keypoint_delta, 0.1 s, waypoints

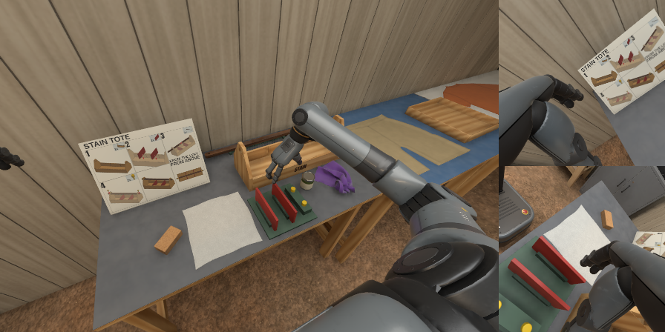R 131 513 509, 13 96 24, -86 23 -46, 96, tips 17 -13 122, 29 106 123, 6 107 125, -13 40 67. L -458 277 243, 0 100 0, 42 0 -91, 96, tips 17 13 122, 29 -106 123, 6 -107 125, -13 -40 67. Base. Head -25 44. Camera 720, 0 69 72, 100 0 0

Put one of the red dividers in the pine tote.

R515505493488526456480491461t500500500i500500500m500500500r500500500 L500501500t500500500r500500500 E502500
